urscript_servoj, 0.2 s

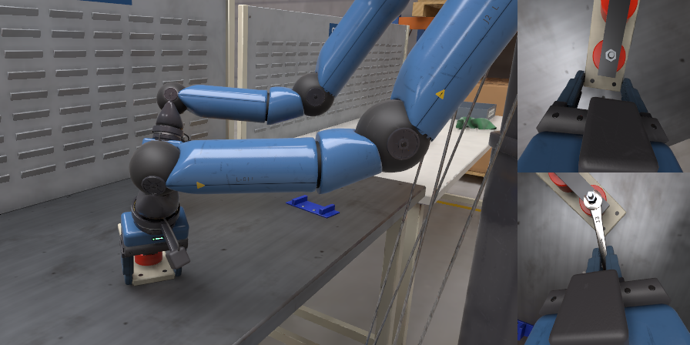R joints 6 25 69 24 -87 -75, 619 -186 57, 16 39 -91, 93 -36 1, 12. L joints -5 23 64 24 -79 -72, 599 84 20, 12 -40 -91, -96 -27 0, 70. Torso joints 785. Base. Camera 503 766 391, -11 -95 -28, -99 11 2
servoj([0.1117, 0.4383, 1.1974, 0.4180, -1.5170, -1.3126]) # right
rq_move(221) # right
servoj([-0.0828, 0.4101, 1.1232, 0.4121, -1.3847, -1.2578]) # left
rq_move(65) # left
set_torso([0.785])
set_base([0.000, 0.000, 0.0000])

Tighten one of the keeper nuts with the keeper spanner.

servoj([0.0878, 0.3529, 1.3247, 0.3948, -1.4923, -1.1260]) # right
rq_move(254) # right
servoj([-0.0835, 0.4105, 1.1215, 0.4123, -1.3826, -1.2583]) # left
rq_move(93) # left
set_base([0.000, 0.000, 0.0003])
